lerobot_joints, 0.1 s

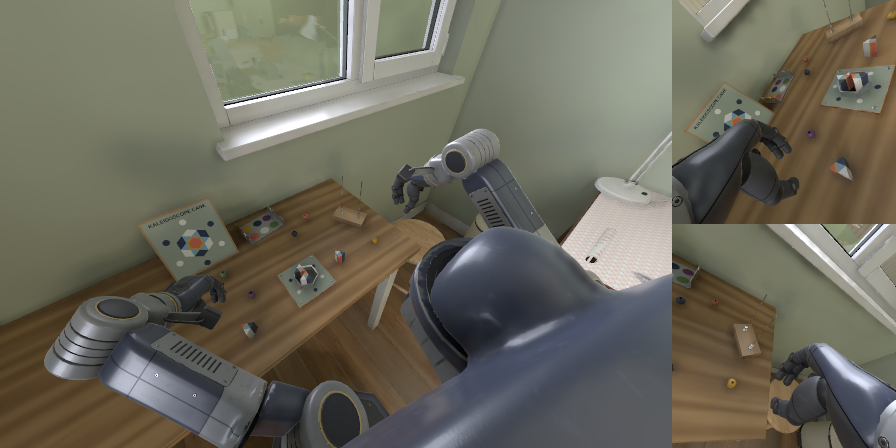R joints 107 68 -62 115 67 -88 16, 347 -480 923, 0 0 -100, 94 -35 0, 23, tips 15 28 125, 24 66 125, 7 66 125, -10 40 66, -21 39 59. L joints -79 58 79 118 -31 -94 -57, 422 33 841, 1 -1 -100, -83 56 -1, 35, tips 15 -22 124, 24 -71 126, 6 -72 126, -10 -40 66, -21 -39 59. Torso joints 465. Base. Camera 95 -52 1327, 55 -42 -72, -61 -79 0
{"right_j1.pos": 106.5, "right_j2.pos": 67.5, "right_j3.pos": -62.1, "right_j4.pos": 114.5, "right_j5.pos": 66.9, "right_j6.pos": -88.0, "right_j7.pos": 15.7, "right_grip.pos": 24, "right_thumb_x.pos": 14.6, "right_thumb_y.pos": 27.9, "right_thumb_z.pos": 124.7, "right_index_x.pos": 23.7, "right_index_y.pos": 66.2, "right_index_z.pos": 125.2, "right_middle_x.pos": 6.6, "right_middle_y.pos": 66.3, "right_middle_z.pos": 125.4, "right_ring_x.pos": -9.5, "right_ring_y.pos": 40.2, "right_ring_z.pos": 65.7, "right_little_x.pos": -21.1, "right_little_y.pos": 39.1, "right_little_z.pos": 59.2, "left_j1.pos": -79.2, "left_j2.pos": 58.0, "left_j3.pos": 79.4, "left_j4.pos": 118.2, "left_j5.pos": -30.7, "left_j6.pos": -94.0, "left_j7.pos": -56.7, "left_grip.pos": 36, "left_thumb_x.pos": 15.0, "left_thumb_y.pos": -22.1, "left_thumb_z.pos": 124.5, "left_index_x.pos": 24.0, "left_index_y.pos": -71.5, "left_index_z.pos": 125.7, "left_middle_x.pos": 6.2, "left_middle_y.pos": -71.7, "left_middle_z.pos": 125.5, "left_ring_x.pos": -9.9, "left_ring_y.pos": -40.1, "left_ring_z.pos": 65.6, "left_little_x.pos": -21.1, "left_little_y.pos": -38.6, "left_little_z.pos": 59.4, "t1.pos": 464.6, "forward.pos": 0.0, "left.pos": 0.0, "turn_left.pos": 0.0}

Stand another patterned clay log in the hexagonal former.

{"right_j1.pos": 106.6, "right_j2.pos": 67.3, "right_j3.pos": -62.3, "right_j4.pos": 114.6, "right_j5.pos": 66.7, "right_j6.pos": -87.8, "right_j7.pos": 15.6, "right_grip.pos": 24, "right_thumb_x.pos": 14.7, "right_thumb_y.pos": 27.1, "right_thumb_z.pos": 124.7, "right_index_x.pos": 23.6, "right_index_y.pos": 66.0, "right_index_z.pos": 125.1, "right_middle_x.pos": 6.6, "right_middle_y.pos": 66.4, "right_middle_z.pos": 125.4, "right_ring_x.pos": -9.6, "right_ring_y.pos": 40.1, "right_ring_z.pos": 65.7, "right_little_x.pos": -21.0, "right_little_y.pos": 39.7, "right_little_z.pos": 58.6, "left_j1.pos": -69.3, "left_j2.pos": 56.8, "left_j3.pos": 80.4, "left_j4.pos": 120.7, "left_j5.pos": -26.8, "left_j6.pos": -102.0, "left_j7.pos": -66.4, "left_grip.pos": 36, "left_thumb_x.pos": 15.2, "left_thumb_y.pos": -21.9, "left_thumb_z.pos": 124.5, "left_index_x.pos": 24.0, "left_index_y.pos": -71.3, "left_index_z.pos": 125.6, "left_middle_x.pos": 6.2, "left_middle_y.pos": -71.5, "left_middle_z.pos": 125.5, "left_ring_x.pos": -10.0, "left_ring_y.pos": -40.0, "left_ring_z.pos": 65.6, "left_little_x.pos": -20.8, "left_little_y.pos": -38.6, "left_little_z.pos": 59.4, "t1.pos": 466.4, "forward.pos": 0.0, "left.pos": 0.0, "turn_left.pos": 0.0}
